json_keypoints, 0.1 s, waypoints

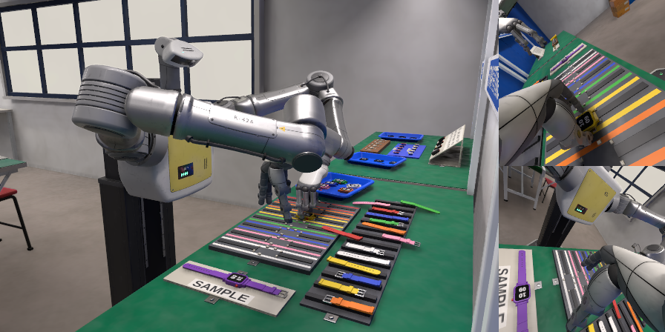R 510 -220 145, 0 0 -100, -71 70 0, 104, tips 9 -10 133, 26 112 135, 6 113 135, -11 43 72. L 465 103 18, 1 0 -100, 1 100 0, 27, tips 14 -20 134, 16 -81 136, 7 -47 79, -11 -43 70. Base. Camera 851 -956 444, -47 85 -24, 88 48 -1
{"right": {"points": [509.4, -220.0, 265.5, 553.9, -263.1, 145.5, 465.7, -176.4, 145.4], "thumb": [8.7, -10.1, 133.0], "index": [25.9, 112.3, 134.9], "middle": [6.5, 112.8, 135.3], "ring": [-11.1, 43.1, 71.9]}, "left": {"points": [464.0, 102.8, 138.2, 464.8, 127.0, 18.3, 464.4, 79.6, 18.1], "thumb": [13.6, -20.2, 134.1], "index": [16.4, -80.9, 135.7], "middle": [6.8, -46.8, 79.2], "ring": [-11.1, -43.2, 70.3]}, "base": [0.0, 0.0, 0.000]}

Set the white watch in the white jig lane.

{"right": {"points": [509.5, -221.2, 265.4, 553.9, -263.5, 145.1, 465.7, -176.8, 145.7], "thumb": [8.8, -9.9, 133.1], "index": [24.9, 112.2, 134.9], "middle": [6.5, 112.7, 135.4], "ring": [-11.0, 43.0, 72.2]}, "left": {"points": [463.0, 102.5, 149.1, 464.8, 127.6, 29.3, 464.4, 79.3, 29.0], "thumb": [13.2, -20.4, 134.0], "index": [16.4, -80.2, 135.7], "middle": [6.8, -47.0, 79.5], "ring": [-11.0, -43.4, 71.4]}, "base": [-0.1, 0.1, 0.000]}
